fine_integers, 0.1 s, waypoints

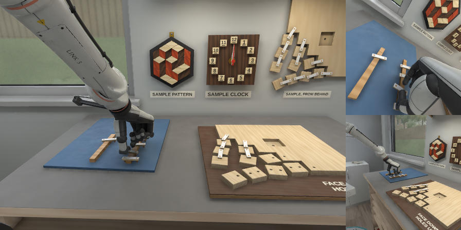R 542 -244 33, 0 1 -100, 82 -58 0, 6, tips 24 47 155, 25 87 157, 9 62 105, -14 57 94, -30 56 84. Base. Camera -145 -185 389, 90 -28 -32, -30 -95 -1
54201,-24430,3258,-27858,-14446,-81,625,2424,4655,15467,2510,8660,15673,926,6160,10525,-1420,5677,9402,-3012,5559,8439,0,0,0

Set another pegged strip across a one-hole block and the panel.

54297,-24488,2363,-27890,-14522,-195,611,2430,4757,15467,2472,8695,15733,875,6138,10536,-1429,5669,9405,-2983,5589,8396,22,-13,0
